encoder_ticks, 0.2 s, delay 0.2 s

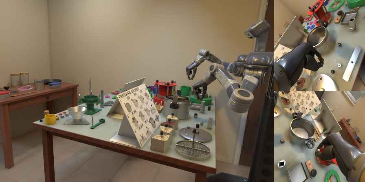R joints 62 94 -66 109 92 -75 16, 457 -176 286, -1 0 -100, 82 57 -1, 2, tips 16 35 125, 16 59 126, 7 45 63, -10 43 56, -22 42 51. L joints 65 72 -73 131 73 -81 23, 368 143 196, -2 1 -100, -79 62 2, 5, tips 15 -33 123, 16 -60 125, 6 -45 62, -10 -43 56, -22 -42 51. Torso joints 559. Base. Camera 368 1457 493, 32 -92 -21, -94 -33 4
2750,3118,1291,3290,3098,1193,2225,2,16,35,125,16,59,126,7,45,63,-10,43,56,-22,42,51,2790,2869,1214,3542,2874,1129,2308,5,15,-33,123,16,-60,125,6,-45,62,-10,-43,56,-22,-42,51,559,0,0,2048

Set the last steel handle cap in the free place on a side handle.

2614,3057,1150,3198,2933,1294,2285,0,16,48,120,18,45,121,6,44,63,-10,43,56,-21,42,51,2734,2742,978,3520,2593,1216,2379,0,16,-44,120,18,-48,121,6,-45,62,-10,-42,56,-22,-42,51,559,0,0,2048
